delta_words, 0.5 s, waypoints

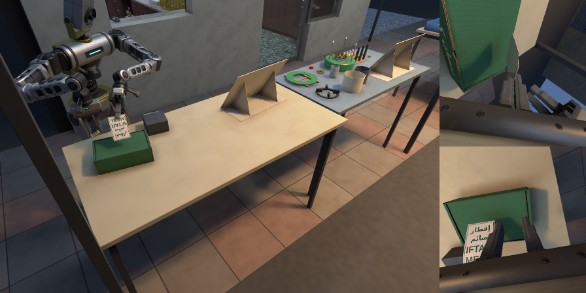R -539 654 946, 5 100 -4, -90 3 -43, 31. L -483 674 1072, 1 60 -80, 24 -78 -58, 0. Base. Camera 881, 0 62 78, 100 1 0

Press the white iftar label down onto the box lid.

R left 2 down 38 near 10 tipaway 1 cw 3 tipleft 2 L left 16 down 23 near 40 tipaway 0 close 1 B500500500
